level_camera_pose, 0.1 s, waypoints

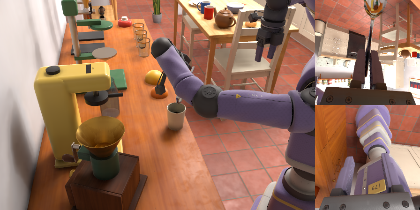R 345 406 831, 0 100 0, 90 0 43, 41. L 101 477 824, 49 76 43, -66 0 75, 7. Camera 665, 0 59 81, 100 0 0
R586601458500600500590500543041 L525619456549576543434500575007

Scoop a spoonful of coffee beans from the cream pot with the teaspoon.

R586602458500600500590500544041 L524623455552572546434500575000
